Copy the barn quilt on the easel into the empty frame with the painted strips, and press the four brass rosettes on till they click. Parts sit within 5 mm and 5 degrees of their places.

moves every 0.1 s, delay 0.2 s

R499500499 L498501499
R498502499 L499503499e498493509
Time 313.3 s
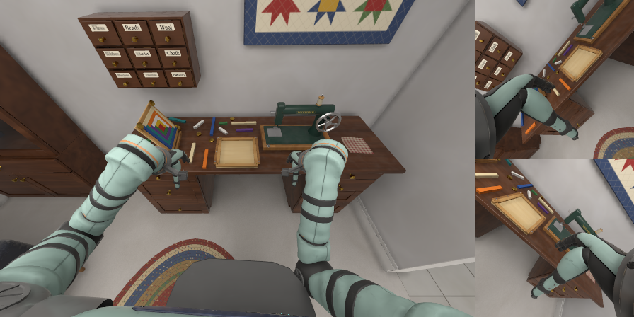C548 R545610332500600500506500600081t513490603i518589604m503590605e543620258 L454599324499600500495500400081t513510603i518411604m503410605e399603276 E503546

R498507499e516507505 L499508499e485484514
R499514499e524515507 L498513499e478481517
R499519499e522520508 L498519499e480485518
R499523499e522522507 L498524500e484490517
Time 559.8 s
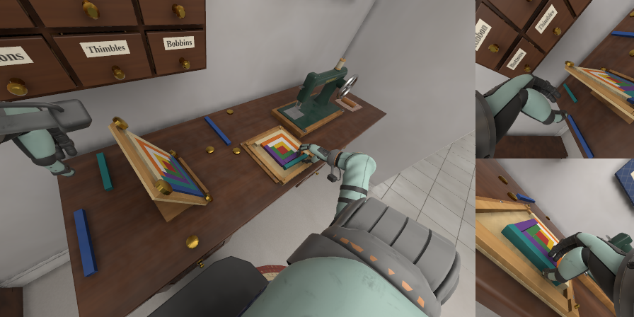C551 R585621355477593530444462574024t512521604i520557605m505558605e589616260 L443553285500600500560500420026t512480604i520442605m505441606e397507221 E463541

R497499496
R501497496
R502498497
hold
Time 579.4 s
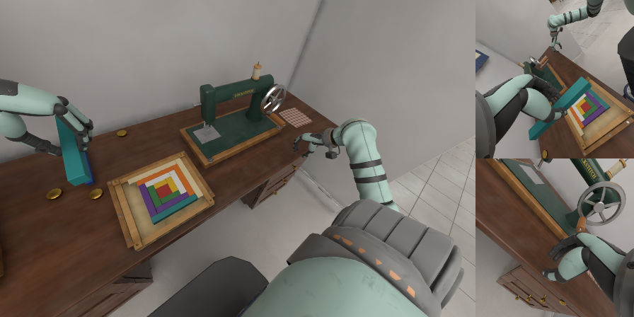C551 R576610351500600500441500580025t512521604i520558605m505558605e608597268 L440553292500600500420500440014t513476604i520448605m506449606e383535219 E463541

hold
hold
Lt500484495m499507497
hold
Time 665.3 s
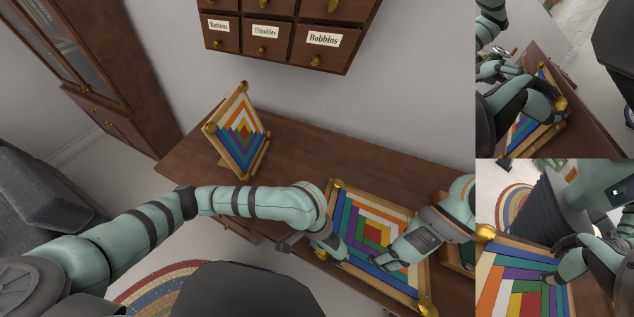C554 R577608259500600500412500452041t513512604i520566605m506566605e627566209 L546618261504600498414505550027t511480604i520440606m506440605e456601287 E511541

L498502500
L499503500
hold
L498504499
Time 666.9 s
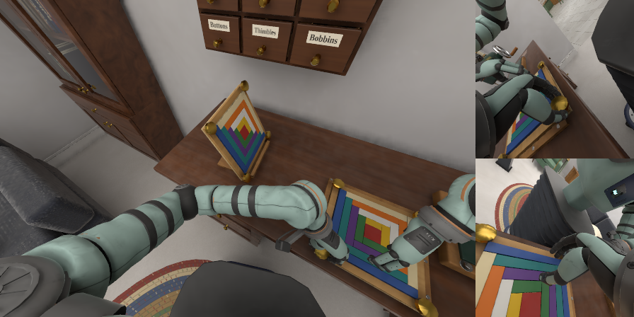C554 R577608259500600500412500452041t513512604i520566605m506566605e627566209 L546618262504600497414505550027t513480604i520440606m506440605e456601288 E511541

L498504499
hold
L499504500
L500502501
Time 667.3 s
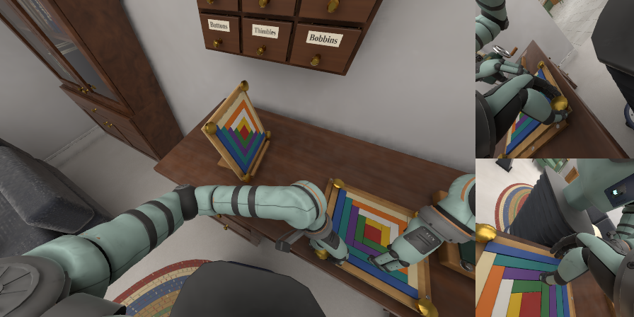C554 R577608259500600500412500452041t513512604i520566605m506566605e627566209 L546619262504600497414505550027t513480604i520440606m506440605e456601287 E511541

L499502500
hold
L498503498
hold
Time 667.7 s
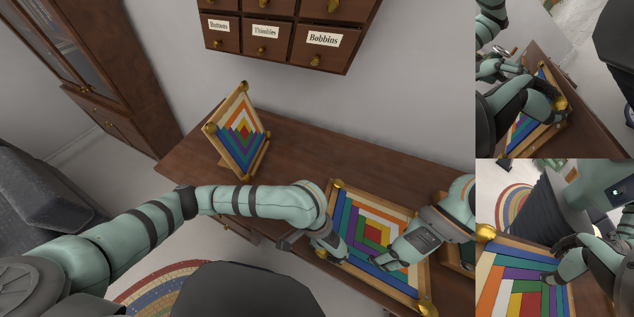C554 R577608259500600500412500452041t513512604i520566605m506566605e627566209 L546619262504600497414505550027t512480604i520440605m506440605e456600287 E511541

L499502499
L499503499
L498503499
L498503499
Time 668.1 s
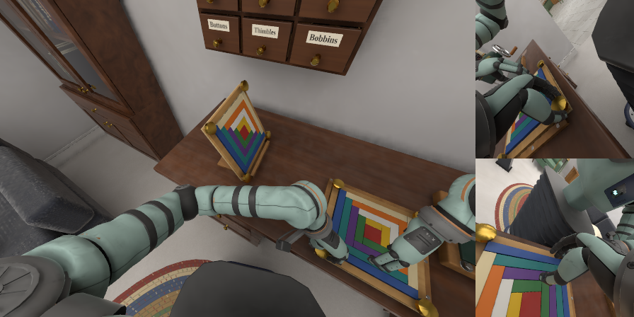C554 R577608259500600500412500452041t513512604i520566605m506566605e627566209 L546619262504600497414505550027t512480604i520440605m506439605e456601287 E511541

L499503499
L499504500
hold
L499504499499500501500
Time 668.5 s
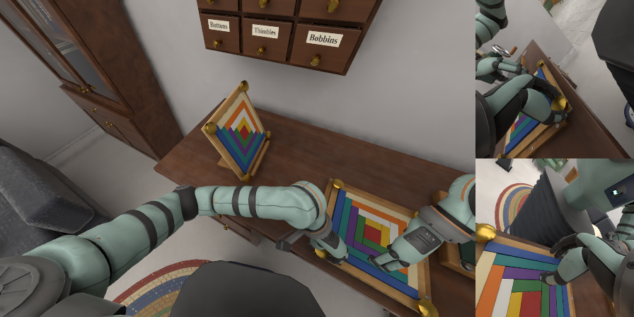C554 R577608259500600500412500452041t513512604i520566605m506566605e627566209 L546620262504600497414505550027t512480604i520440605m506440605e456601287 E511541

L499505499
hold
L498504499500500500500
hold
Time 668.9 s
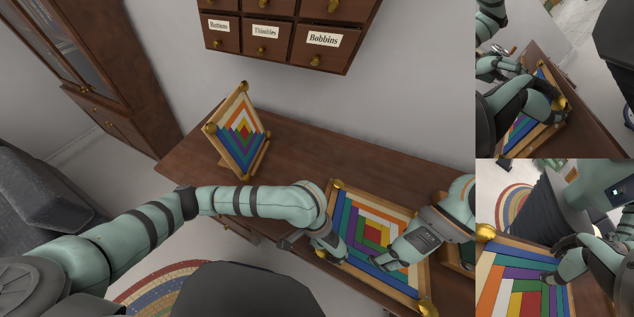C554 R577608259500600500412500452041t513512604i520566605m506566605e627566209 L546620262503600496414505550027t512480604i520440605m506440605e456601287 E511541

hold
L499500499
hold
hold
hold
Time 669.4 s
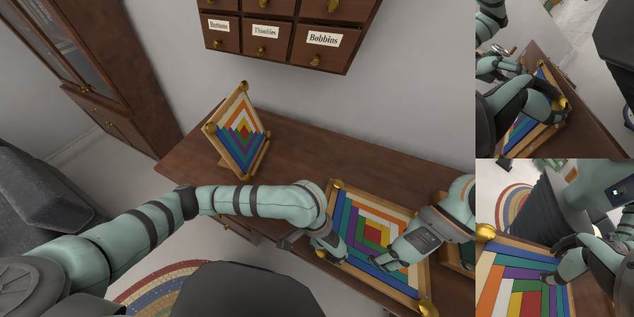C554 R577608259500600500412500452041t513512604i520566605m506566605e627566209 L546620262503600496414505550027t512480604i520440605m506440605e456601287 E511541

hold
L498501499501500499500
L498501499502500499500t503489498i499506499m499505499
Lt501496499i500502499m500502499
Lt500501500i500499500m500499500
Lt500502500i500499500
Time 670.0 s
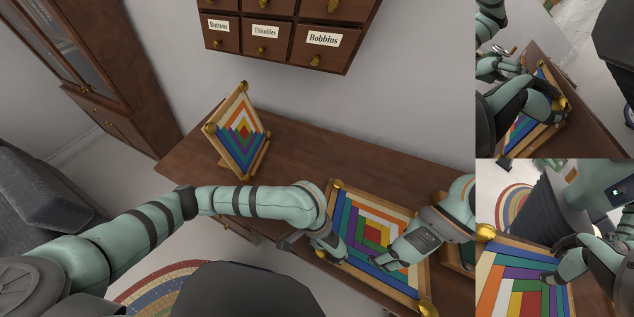C554 R577608259500600500412500452041t513512604i520566605m506566605e627566209 L546620262504600497414505550027t512480604i520440605m506440605e456601287 E511541

Lt500502500i500498500m500498500
Lt500502500i500498500m500498500
Lt500505500i500495500m500495500
Li500496500m500495500
Lm500497500
hold
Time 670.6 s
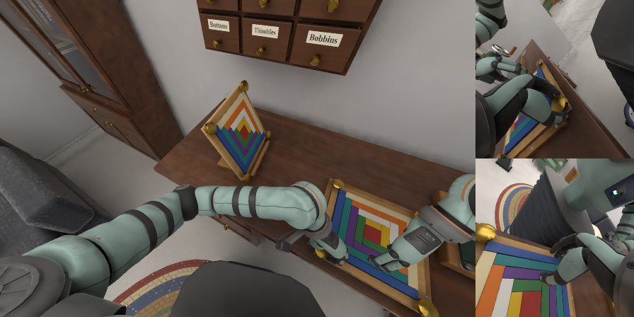C554 R577608259500600500412500452041t513512604i520566605m506566605e627566209 L546620262504600498414505550034t512483604i521437605m505436606e456601287 E511541

L499500499t501501500
L499496499m500501500
L499493499
L499495499t500501500
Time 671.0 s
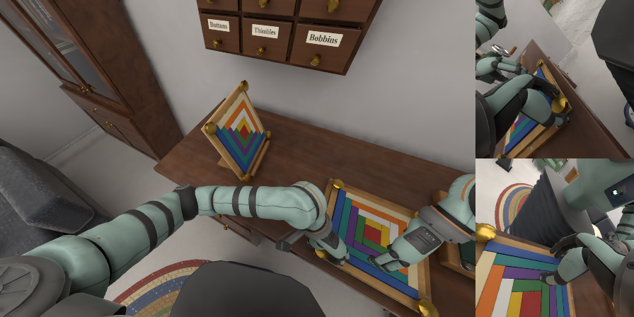C554 R577608259500600500412500452041t513512604i520566605m506566605e627566209 L546620262504600498414505550041t512487604i521434605m506433606e456601287 E511541

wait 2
L498501499
L498500499
L498494499
L496485498
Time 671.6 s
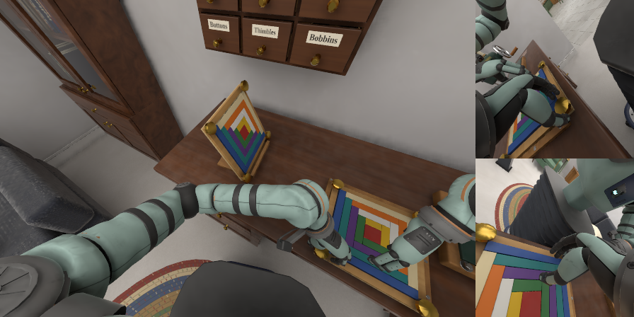C554 R577608259500600500412500452041t513512604i520566605m506566605e627566209 L546618262504600498414505550041t513487604i521434605m505434606e457600288 E511541

L486475496
Rt500497500i500503500m500503500 L476467494501500501500t500503500i499498500m500497500
Rt500492500i500509500m500509500 L469463491501500502500t500508500i499492500m500492500e494470525
Rt500486500i500514500m500514500 L465464490501500502500t500514500i500487500m500486500e491462528
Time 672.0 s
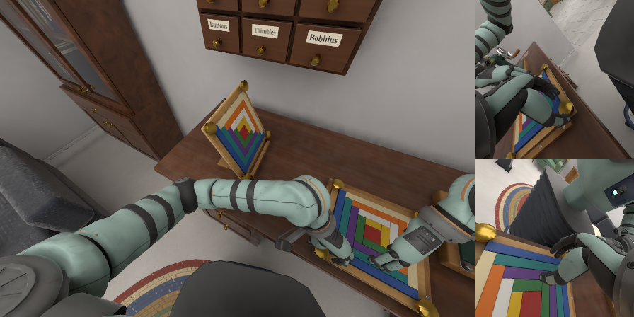C554 R577608259500600500412500452041t513512604i520566605m506566605e627566209 L544611261504600498414505550041t513487604i521434605m505434606e456596292 E511541

Rt500483500i499514501m500517501 L467470490501500502500t500516500i500483500m500483500
L473476492500501502500t500513500
Ri500506500m500507500 L481483495500501502500
Ri500503499 L488490496
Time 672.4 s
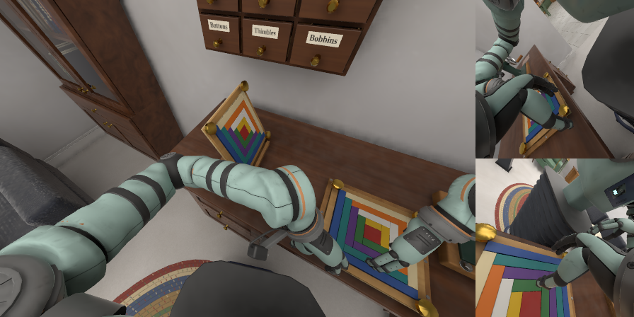C554 R577609259500600500412500452066t513500605i520579605m506579605e627566209 L530596258502600500413502550065t513499605i520421606m506422606e451583303 E511541

L494496497
hold
Ri500501500
hold
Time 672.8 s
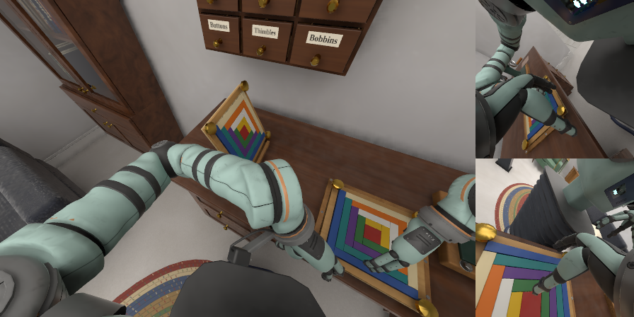C554 R577609259500600500412500452079t513493604i520585605m506586605e627566209 L525590256500600500414500551080t513507604i520414605m506415606e449577306 E511541

R499500498
R502499495500502500500
R504497492500504500500
R508497488500509500500
R513498484500514500500
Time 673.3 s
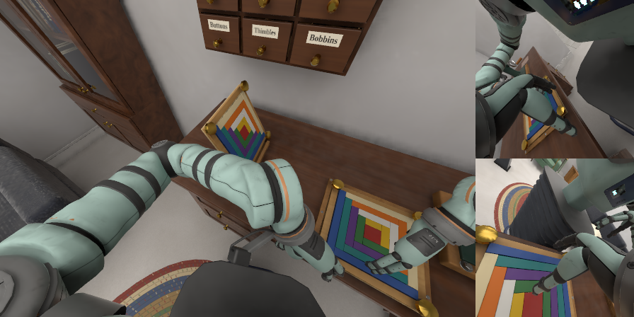C554 R578608258500600500411500454080t513493604i520586605m506586605e628564205 L525590256500600500414500551080t513507604i520414605m506415606e449577306 E511541

R515498481500519501500
R514497479500523502500
R514494476500524502500e483509452
R515489474500524501500
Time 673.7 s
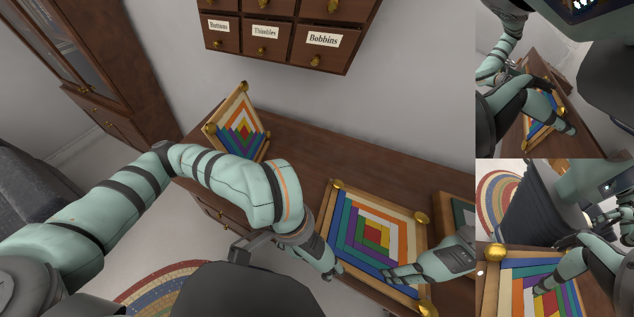C554 R584607252498600500403498476080t513493604i520586605m506586605e626562192 L525590256500600500414500551080t513507604i520414605m506415606e449577306 E511541

R515484471500524500500
R514480470500524500500
R515477471499524499500
R516475473498523498500
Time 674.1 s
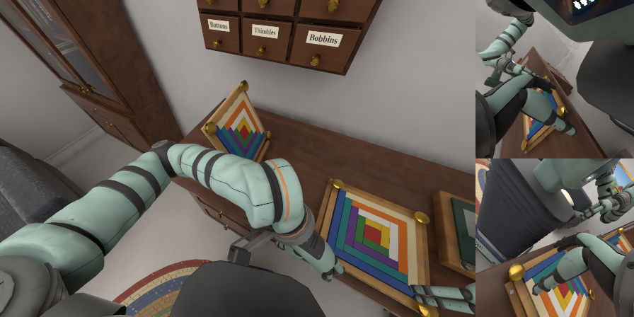C554 R591601240497600502401497514080t513493604i520586605m506586605e616564168 L525590256500600500414500551080t513507604i520414605m506415606e449577306 E511541

R514477477498519498500
R512482481498514499500
R509488486499508500500
R506493491500504500500
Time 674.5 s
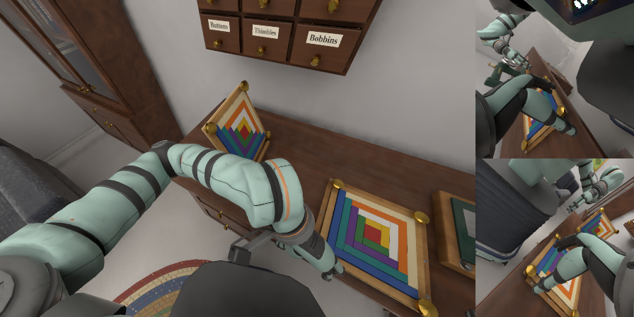C553 R599589228500600500412500547080t513493604i520586605m506586605e601557149 L525590257500600500414500551080t513507604i520414605m506415606e449577306 E511541

R502497495500502500500
hold
hold
hold
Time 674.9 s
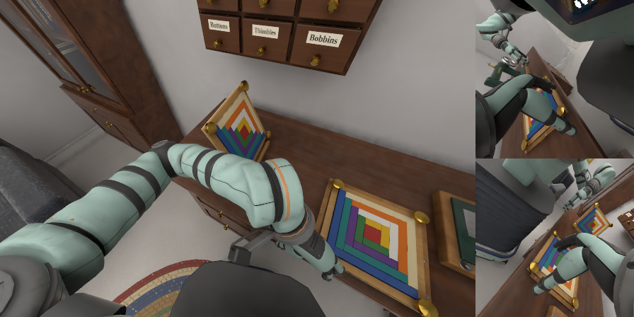C554 R601587226500600500414500551080t513493604i520586605m506586605e599556147 L525590257500600500414500551080t513507604i520414605m506415606e449577306 E511541

hold
hold
hold
hold
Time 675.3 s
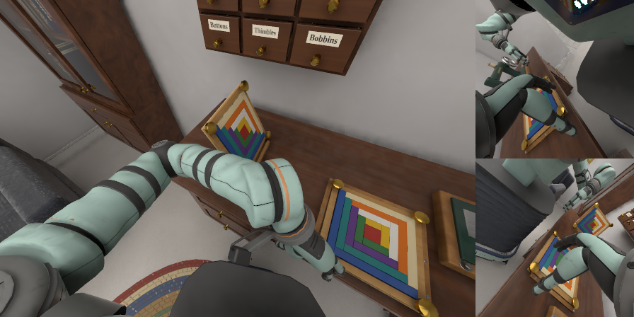C554 R601587226500600500414500551080t513493604i520586605m506586605e599556147 L525590257500600500414500551080t513507604i520414605m506415606e449577306 E511541

hold
hold
hold
hold
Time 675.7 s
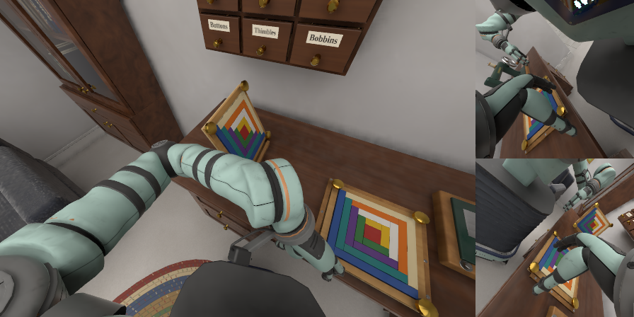C554 R601587226500600500414500551080t513493604i520586605m506586605e599556147 L525590257500600500414500551080t513507604i520414605m506415606e449577306 E511541

done
